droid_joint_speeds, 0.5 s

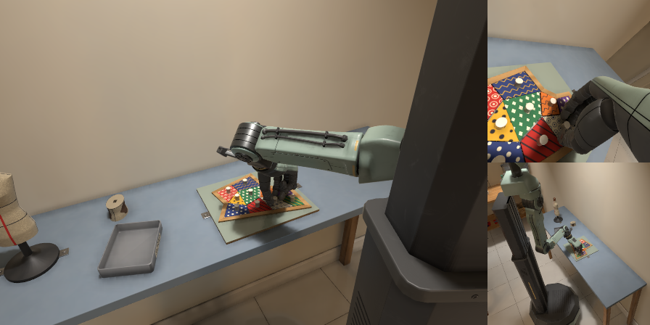R joints -59 -10 94 -37 -90 100, 345 195 34, 0 0 -100, 78 -63 0, 20, tips 19 36 149, 31 75 150, 8 75 150, -13 48 79. Torso joints 831. Base. Camera -335 251 552, 86 3 -51, 1 -100 -5

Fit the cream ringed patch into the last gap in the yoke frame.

[0.00, -0.03, 0.24, 0.00, -0.17, -0.13, 0.69, 0.000, -0.018, 0.000, -0.001, 0.019, 0.000, 0.000, 0.021, 0.000, 0.000, 0.000, 0.000, 0.000, 0.000, 0.000, 0.000]
